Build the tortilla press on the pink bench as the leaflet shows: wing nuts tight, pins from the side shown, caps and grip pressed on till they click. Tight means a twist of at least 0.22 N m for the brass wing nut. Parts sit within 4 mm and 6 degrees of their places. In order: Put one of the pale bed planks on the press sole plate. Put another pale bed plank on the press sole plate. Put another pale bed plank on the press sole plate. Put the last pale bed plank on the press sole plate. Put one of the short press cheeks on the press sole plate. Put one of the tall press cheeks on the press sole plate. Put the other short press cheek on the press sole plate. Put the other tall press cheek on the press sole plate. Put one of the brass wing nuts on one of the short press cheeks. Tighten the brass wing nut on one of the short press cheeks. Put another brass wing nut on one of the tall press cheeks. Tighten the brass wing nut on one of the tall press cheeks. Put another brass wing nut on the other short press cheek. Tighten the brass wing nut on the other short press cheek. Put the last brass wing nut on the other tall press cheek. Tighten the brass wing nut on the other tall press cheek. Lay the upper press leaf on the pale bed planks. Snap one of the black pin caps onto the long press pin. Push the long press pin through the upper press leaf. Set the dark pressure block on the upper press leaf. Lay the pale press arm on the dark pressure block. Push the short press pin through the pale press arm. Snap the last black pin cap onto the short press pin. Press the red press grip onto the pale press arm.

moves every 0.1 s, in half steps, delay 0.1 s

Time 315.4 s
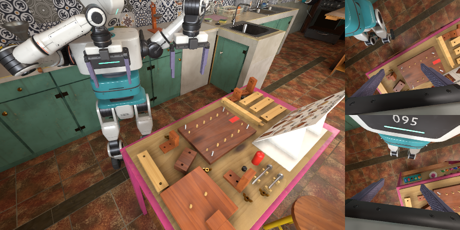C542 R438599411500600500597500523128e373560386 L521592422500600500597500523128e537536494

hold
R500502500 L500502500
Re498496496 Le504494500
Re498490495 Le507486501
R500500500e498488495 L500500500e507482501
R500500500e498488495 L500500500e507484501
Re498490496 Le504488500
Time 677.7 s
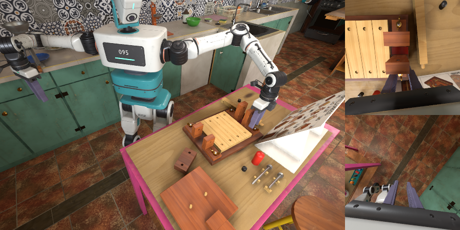C542 R340627421500600500413500550030e317578490 L609652401500600499581500559032e585562468

L531500515
L533500496502500499500
L533500476502498499500
L529502467500486500500
L522500466499472498500
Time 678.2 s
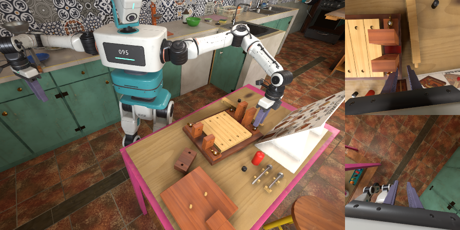C542 R340627420500600500413500550030e317578490 L616652401499600501581500559032e586563466

L503500472499466498500
L489500481499466498500
L481500482499466498500
L475500483500466500500
L465500496498466501500
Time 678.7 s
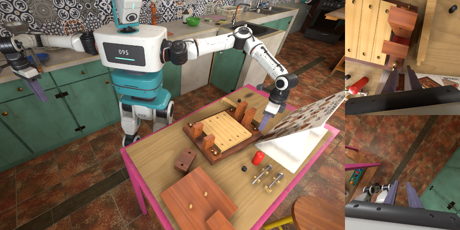C542 R340627421500600500413500550030e317578490 L617652395501600501560499580031e587564460

L460502509498468501500
L470502507500480500500
L484504498
L496508495501500502500
L499510498
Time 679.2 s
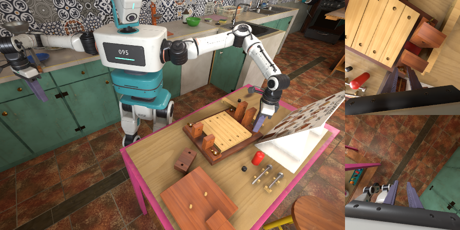C542 R340627420500600500413500550030e317578490 L610653394501600500540499591031e586562462

L500508500
hold
L500502500
L500502500500500500468
hold
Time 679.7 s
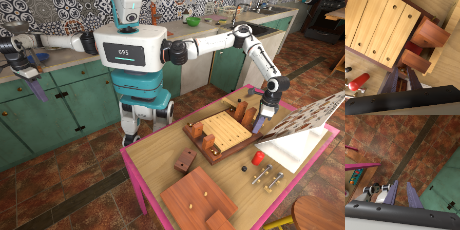C542 R340627420500600500413500550030e317578490 L610654394500600500541500591031e586562461

hold
hold
hold
hold
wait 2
L501500502500516500500
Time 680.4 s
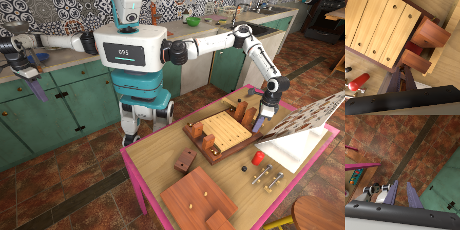C542 R340627420500600500413500550030e317578490 L610655394500600500540500591015e586562461

L501500502500532500500e502510504
L501500502500542500500
L500500500500548500500
L500498500500550500500
L501498502500550500500
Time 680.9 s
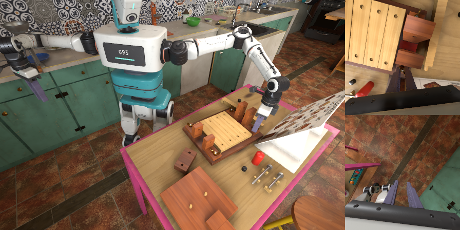C542 R340627420500600500413500550030e317578490 L610655394500600500566500575015e587564462

L501498502500550500500
L501498502500550500500
L501498502500550500500
L501498502500550500500
L501498502500550500500
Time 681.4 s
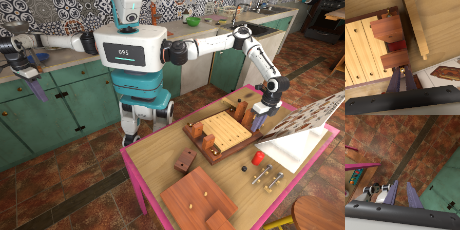C542 R340627420500600500413500550030e317578490 L610655394500600500593500536015e587565462

L501498502500550500500
L501498502500550500500
L501498502500550500500
L500500500500500500500
hold
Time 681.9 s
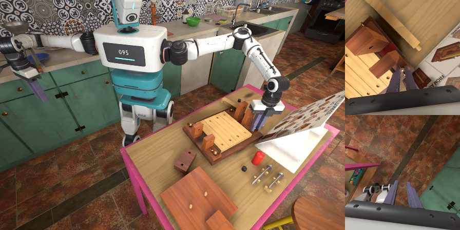C542 R340627420500600500413500550030e317578490 L610655394500600500600500491015e587565462

hold
hold
hold
L500500500500498500515
hold
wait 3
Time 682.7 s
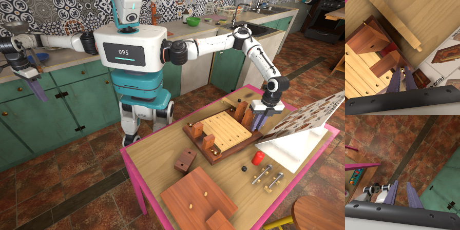C542 R340627420500600500413500550030e317578490 L610655395500600500600500500020e587565462

hold
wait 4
L499500498
hold
hold
L500496500500500500540
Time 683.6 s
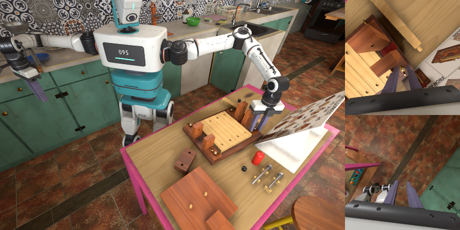C542 R340627420500600500413500550030e317578490 L610655394500600500600500500030e587565462

L498480501500500500540
L495462498500500500540
L480458480500496500540
L462466460500490500540
L443482442500486500536
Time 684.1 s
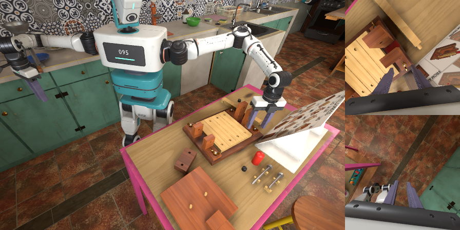C542 R340627421500600500413500550030e317578490 L607647391500600500600500503072e586564463

L433492429500486500500
L428498427500486500500
L428500427500484500500
L428500427501484502500
L429500424501486502500
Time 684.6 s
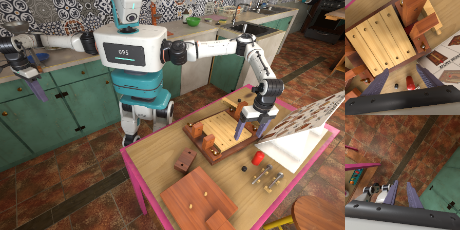C542 R340627420500600500413500550030e317578490 L588645372500600500599500517097e588567449

L429500424498486501500
L428500427498484501500
L428498427498484501500
L429498424500486500500
L430500426499486498500
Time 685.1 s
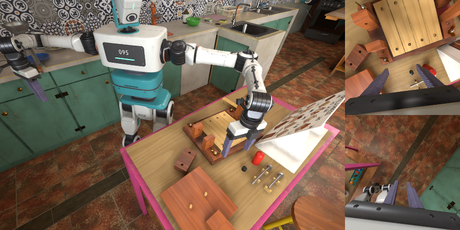C542 R340627420500600500413500550030e317578490 L568645352500600500595500531097e585578427

L428500427499484498500e460528419
L428498427498484501500
L429498424498486501500
L430502426500486500500
L430500426499486498500
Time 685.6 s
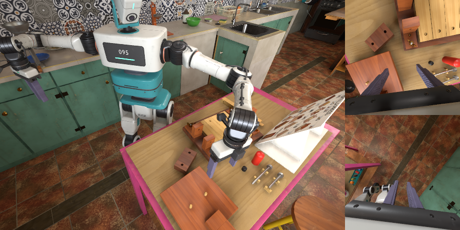C542 R340627420500600500413500550030e317578490 L548645331500600500589500545097e572587404

L430500426497486499500
L431500430497486499500
L439500437498486501500
L450498448498490501500
L469500466497494499500
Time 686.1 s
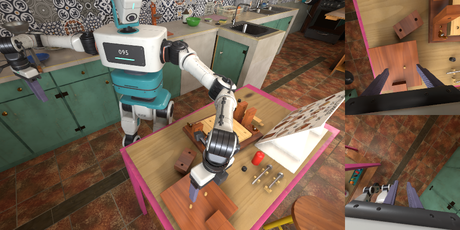C542 R340627420500600500413500550030e317578490 L530645313499600501582500557097e551588385

L482500480497496499500
L492500488
hold
hold
L500500500
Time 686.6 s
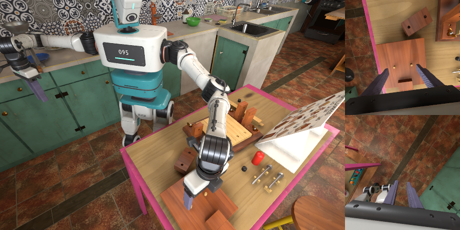C542 R340627420500600500413500550030e317578490 L526645309500600500581500558097e544587381

hold
hold
L497518503
L497534508
L498538505
L501534502
